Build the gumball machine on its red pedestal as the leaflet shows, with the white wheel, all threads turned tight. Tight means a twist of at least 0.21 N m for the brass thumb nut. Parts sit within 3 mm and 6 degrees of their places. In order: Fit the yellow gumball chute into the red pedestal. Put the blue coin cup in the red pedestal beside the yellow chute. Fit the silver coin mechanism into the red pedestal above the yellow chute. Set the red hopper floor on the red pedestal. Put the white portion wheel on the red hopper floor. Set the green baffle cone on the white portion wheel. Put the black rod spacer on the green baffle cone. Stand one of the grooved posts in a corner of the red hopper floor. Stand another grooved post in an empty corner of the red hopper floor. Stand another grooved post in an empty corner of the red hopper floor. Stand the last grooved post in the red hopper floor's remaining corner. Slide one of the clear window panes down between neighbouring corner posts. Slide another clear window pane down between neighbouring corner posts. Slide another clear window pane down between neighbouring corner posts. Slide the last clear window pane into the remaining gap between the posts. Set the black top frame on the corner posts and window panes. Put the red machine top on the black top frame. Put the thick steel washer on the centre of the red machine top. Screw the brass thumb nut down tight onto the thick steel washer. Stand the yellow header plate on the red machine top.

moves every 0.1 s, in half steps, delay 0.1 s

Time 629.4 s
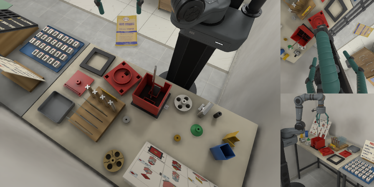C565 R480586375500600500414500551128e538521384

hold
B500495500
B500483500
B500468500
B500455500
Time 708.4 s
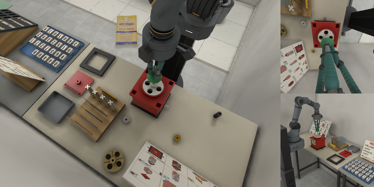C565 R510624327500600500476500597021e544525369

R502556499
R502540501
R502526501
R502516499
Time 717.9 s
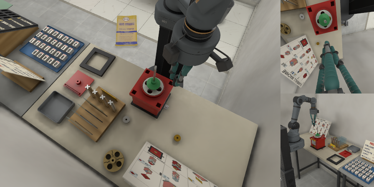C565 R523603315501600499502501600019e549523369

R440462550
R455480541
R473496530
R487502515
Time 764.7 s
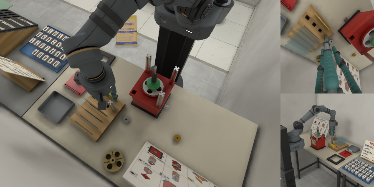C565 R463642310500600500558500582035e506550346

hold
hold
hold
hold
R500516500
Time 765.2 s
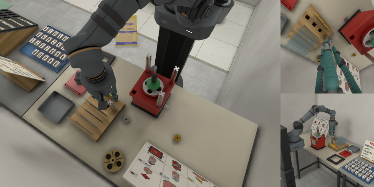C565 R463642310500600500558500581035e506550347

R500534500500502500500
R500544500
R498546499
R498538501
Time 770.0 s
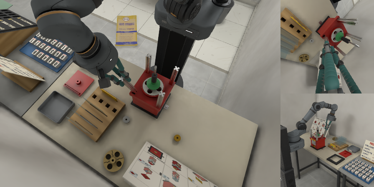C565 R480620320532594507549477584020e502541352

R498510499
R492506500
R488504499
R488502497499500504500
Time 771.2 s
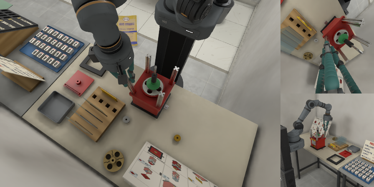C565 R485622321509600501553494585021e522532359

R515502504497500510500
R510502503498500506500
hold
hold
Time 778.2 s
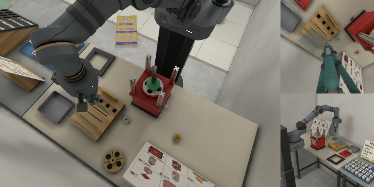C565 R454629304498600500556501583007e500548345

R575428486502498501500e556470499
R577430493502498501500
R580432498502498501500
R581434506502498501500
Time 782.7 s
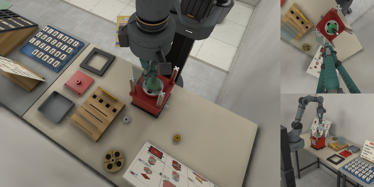C565 R502606314500600500552500586007e537527361

R502576501
R500562500
R500546500
R500532500
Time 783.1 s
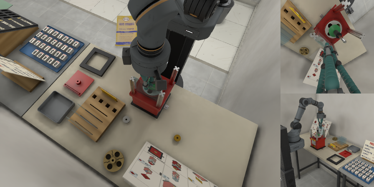C565 R502621314500600500552500585007e536529359

R500520500
hold
hold
hold
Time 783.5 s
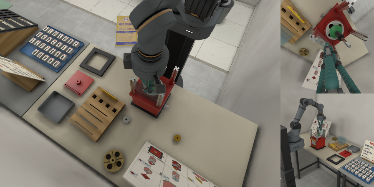C565 R502624314500600499552501585007e536530358

R500506500501500498511
hold
hold
hold
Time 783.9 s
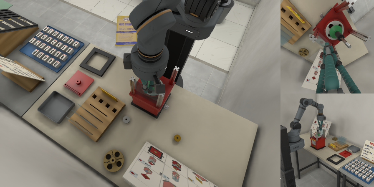C565 R502625314500600499552500585016e536530358

R500494500
R500474500
R496456499500500500506
R478454496
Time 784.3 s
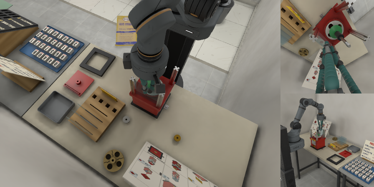C565 R502620314500600499552500585018e536529359

R454464493
R425484487500502500500
R402502485500504500500
R395514483
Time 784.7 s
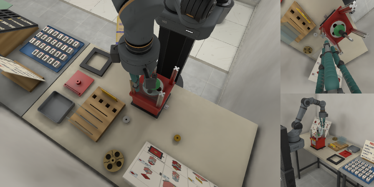C565 R490615312500600499553500585024e525531356

R395520483500502500500
R397526483500504500500
R399530484
R401536484498504501500
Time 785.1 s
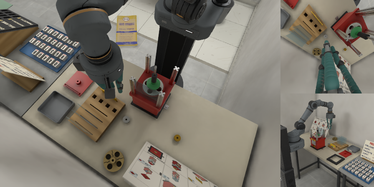C565 R467620308501600501555499584024e505541349

R402542485
R407550484498502501500
R415560484498504501500
R433570487
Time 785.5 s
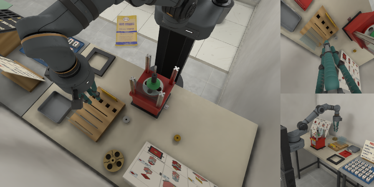C565 R446630305501600501557499582024e487556344

R453574491
R477562492499502502500
R493546494
R501524496
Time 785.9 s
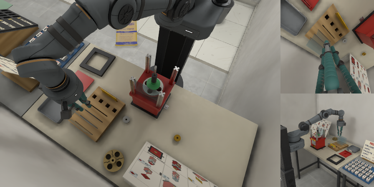C565 R437645304501600501558499581024e481566342

R500506500498500501500
hold
hold
hold
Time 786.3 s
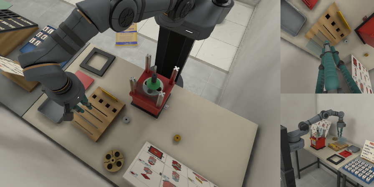C565 R437646304500600500558500581024e481565342

hold
hold
hold
R499518498
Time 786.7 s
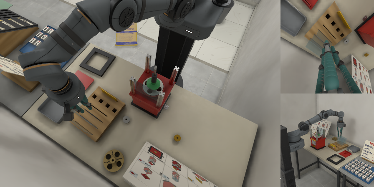C565 R437646304500600500558500581024e481565342

R497536495
R499542496e504528493
R500540500
R504534501499500502500
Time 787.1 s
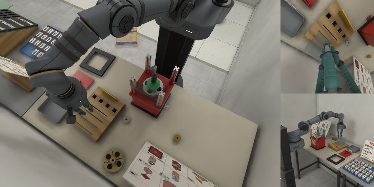C565 R437655303501600500558500581024e481571341

R503528503
R501516502
hold
hold
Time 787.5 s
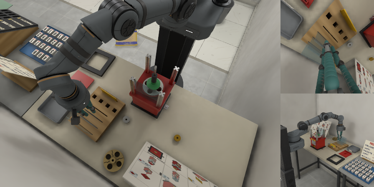C565 R437659304500600500558500581024e482572341

R500498500500500500476
hold
R500500500
hold
hold
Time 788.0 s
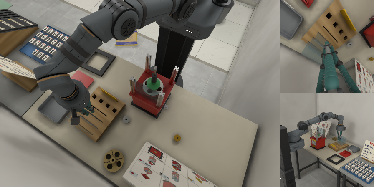C565 R437659304500600500558500581009e482572341

hold
hold
hold
hold
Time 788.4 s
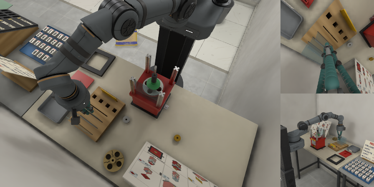C565 R437659304500600500558500581007e482572341

hold
R500478500
R500452500500498500500
R502434499500488500500
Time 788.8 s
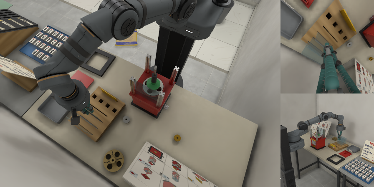C565 R437655304500600500558500581007e482569341

R507426498500478500500
R518418495500472500500
R527414493500466500500
R536414491500464500500
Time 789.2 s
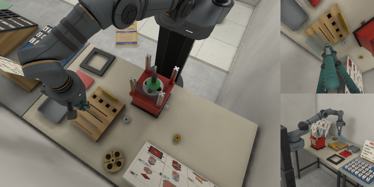C565 R440638303499600499543501590007e485559343

R544418490500464500500
R555424491500466500500
R560428492500466500500
R569432492500464500500
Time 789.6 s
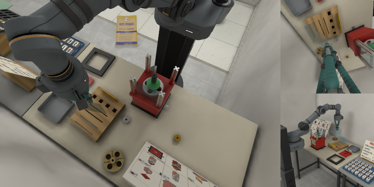C565 R450620300498600498517502599007e494547345

R570436495500464500500
R573440498500464500500
R577444501500466500500
R579446506500466500500
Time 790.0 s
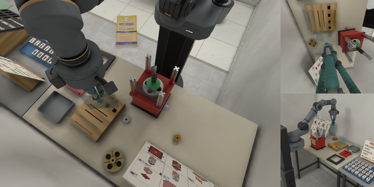C565 R466606299498600497489503599007e505538349

R582450511502464501500
R582454513502464501500
R582456517502466501500
R583460522500464500500
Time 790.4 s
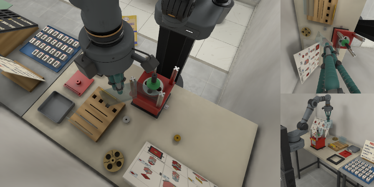C565 R484595301497600496462503593007e518530355

R584464528500464500500
R584468534502466501500
R583474538502466501500
R584482542502464501500
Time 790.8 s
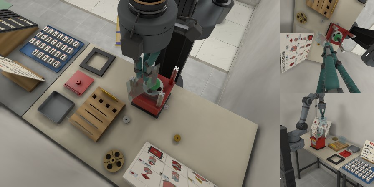C565 R503587308497600495439502579007e530523367

R581492546501464502500
R570510547501468502500
R556526543502470501500
R534534526502478499500e524500532
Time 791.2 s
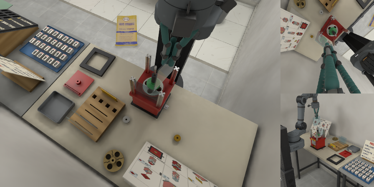C565 R519587318496600494420501560007e539521380

R513532512502486499500
R503520503500492500500
hold
hold
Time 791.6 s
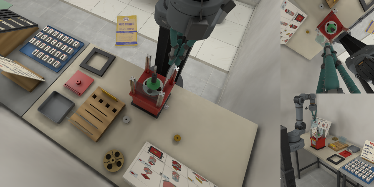C565 R523592320497600494415501552007e541521382

hold
hold
hold
hold
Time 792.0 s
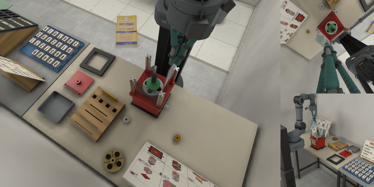C565 R523592320497600494415501552007e541521382

hold
hold
R502504499
R506506500
R506506502
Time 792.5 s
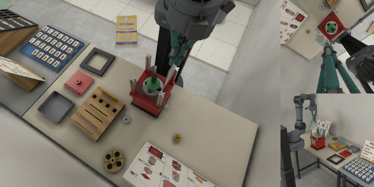C565 R523593320497600494415501552007e541521382

R502504501
R500506500
R500506500
R500504500
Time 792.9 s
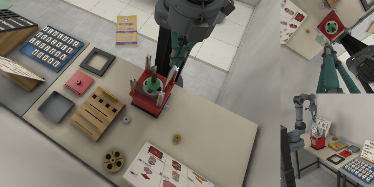C565 R523594320497600494415501552007e541521382

hold
hold
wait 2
R501502502
R502502501502500499500
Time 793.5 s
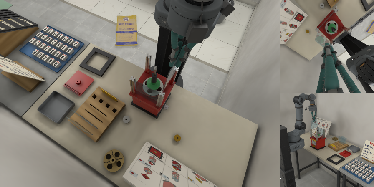C565 R524595321497600494415501552007e541521382

R499502498505500497500
R495504495507500498500
R495504495505500497500
R499504498
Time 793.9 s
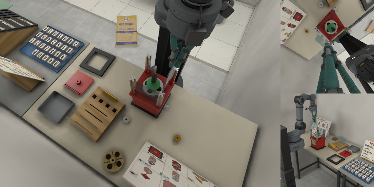C565 R523595320499600497415500552007e540521379

hold
hold
R501502498
R500500500
R503500505499498502500
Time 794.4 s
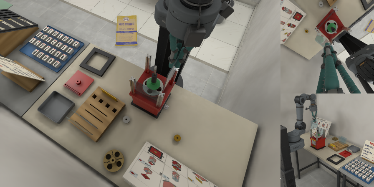C565 R523595320499600498415501552007e540521378

R506502508495500503500
R505502505498500501500
R501500498502500499500
R496502493505500495500
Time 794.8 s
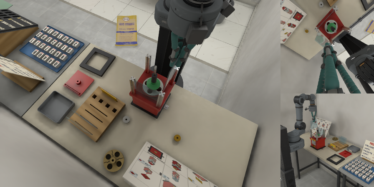C565 R524595321498600496414500552007e540521380

R496504493507500496500
hold
hold
hold
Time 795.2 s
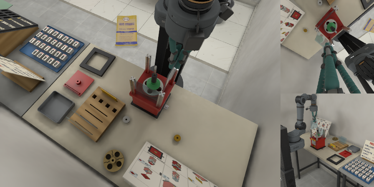C565 R523595320500600500414500552007e539521377

hold
R497518497501500498500
R497538497502500499500
R499558498
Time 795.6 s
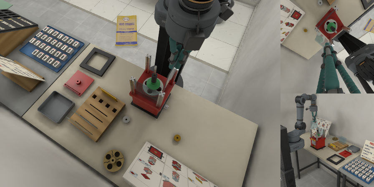C565 R523598319501600500414500552007e539521376

R501570498
R500576500
R500576500
R500564500
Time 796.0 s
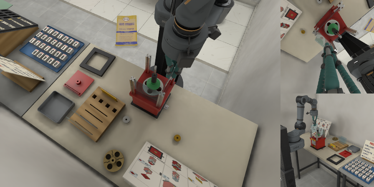C565 R523614319501600501414500552007e538522372

R500548500
R502532501
R501518502
R499508502
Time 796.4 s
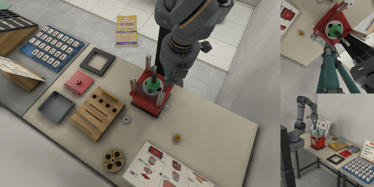C565 R523624319500600500414500552007e538523369

hold
hold
R501502502502500499511
hold
